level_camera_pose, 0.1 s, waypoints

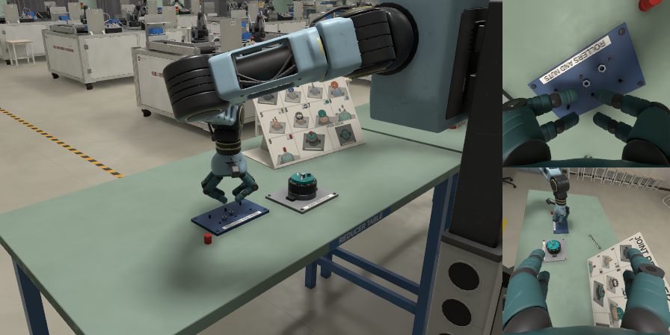R 260 180 1314, -76 58 -31, -51 -21 84, 112, tips 19 -66 131, 19 66 131, -19 66 131, -19 -66 131. L -56 491 999, 0 100 0, -98 0 -22, 18, tips 19 17 109, 19 -17 109, -19 -17 109, -19 17 109. Base. Camera 525, 0 37 93, 100 1 0
R565545578424558469449479584112t500500500i500500500m500500500r500500500 L486623500500600500402500478018t500500500i500500500m500500500r500500500 B500500500

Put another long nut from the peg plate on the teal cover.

R565545579 L486626500500600500402500478018 B500501500
